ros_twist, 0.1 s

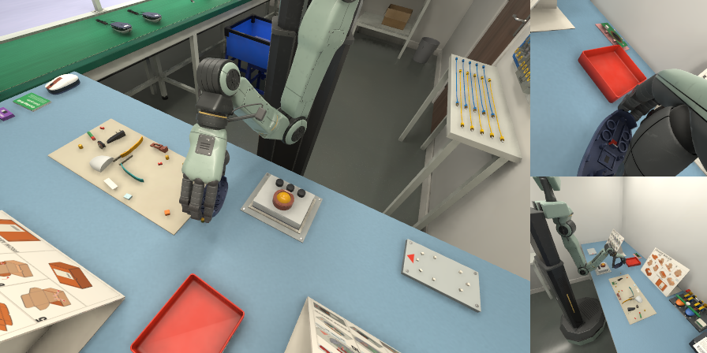R 417 -236 124, 0 -2 -100, 99 -13 0, 115, tips 19 -12 148, 27 122 149, 5 121 150, -16 115 145. Base. Camera 766 -152 621, -64 6 -76, -4 99 11

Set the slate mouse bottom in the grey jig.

twist: {linear: {x: 0.090, y: 0.247, z: 0.023}, angular: {x: -0.05, y: 0.02, z: 0.57}}
gripper: {position: 0.100}
thumb: {thumb_x: 0.000, thumb_y: 0.000, thumb_z: 0.000}
index: {index_x: 0.000, index_y: 0.000, index_z: 0.000}
middle: {middle_x: 0.000, middle_y: 0.000, middle_z: 0.000}
ring: {ring_x: 0.000, ring_y: 0.000, ring_z: 0.000}
cmd_vel: {linear: {x: 0.000, y: 0.000}, angular: {z: 0.00}}
